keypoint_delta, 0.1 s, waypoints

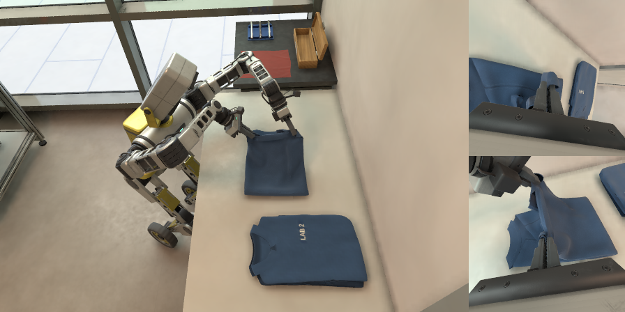R 11 997 906, 72 69 -6, -3 -5 -100, 4. L 189 994 908, 45 75 -49, -2 -54 -84, 4. Base. Camera 1959, -5 78 62, 100 6 0

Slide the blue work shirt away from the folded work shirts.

R500530521499501499500502508 L500530522499503505499498497 B500500500
